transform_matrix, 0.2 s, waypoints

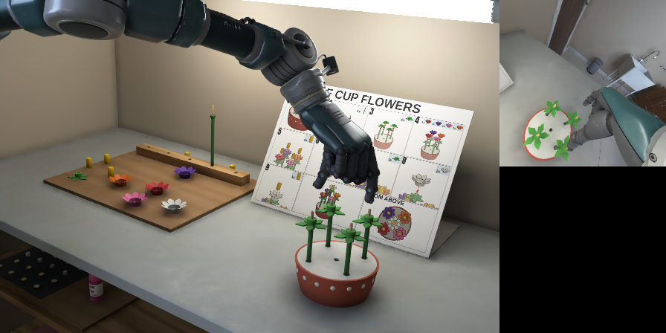R 179 -800 198, 3 -2 -100, -36 -93 0, 51, tips 15 2 126, 15 93 125, 6 44 75, -10 40 66, -21 39 59. Base. Camera -698 -898 543, 90 26 -34, 29 -96 3
matrix: 0.933 -0.360 0.033 0.179 -0.359 -0.933 -0.015 -0.800 0.036 0.003 -0.999 0.198; gripper: 0.051; thumb: 0.015 0.002 0.126; index: 0.015 0.093 0.125; middle: 0.006 0.044 0.075; ring: -0.010 0.040 0.066; little: -0.021 0.039 0.059
base: 0.000 0.000 0.000

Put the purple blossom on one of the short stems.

matrix: 0.945 -0.327 0.033 0.215 -0.326 -0.945 -0.014 -0.760 0.036 0.002 -0.999 0.193; gripper: 0.046; thumb: 0.015 0.004 0.124; index: 0.015 0.088 0.125; ring: -0.010 0.041 0.065; little: -0.021 0.040 0.059
